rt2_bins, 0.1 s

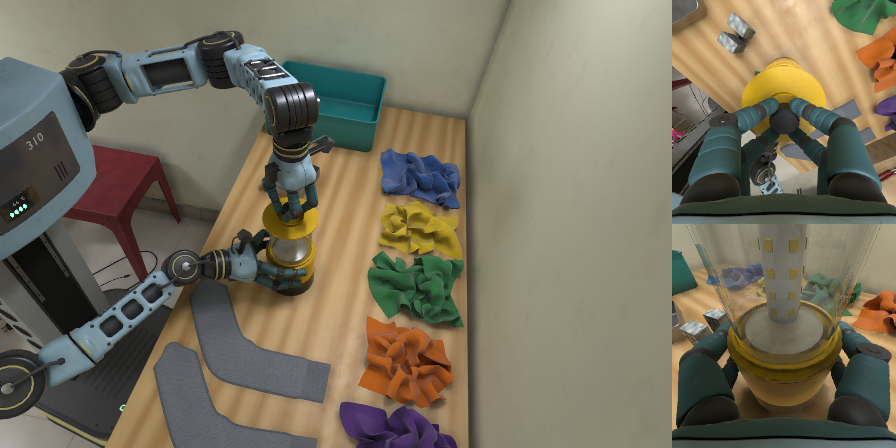R 541 167 75, 68 68 -27, 71 -70 0, 97, tips 19 -56 131, 19 58 131, -19 57 132, -19 -56 132. L 545 171 229, 0 -1 -100, 89 -46 0, 10, tips 19 13 130, 19 -13 131, -19 -12 130, -19 13 131. Base. Camera 796 -346 847, -19 63 -75, 92 38 8

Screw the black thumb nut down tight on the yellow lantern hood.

0 128 128 128 128 128 128 66 128 128 128 128 128 128 128 128 128 128 128 128 128 128 128 127 127 170 200 127 130 128 128 126 128 128 126 128 128 130 128 128 128 128
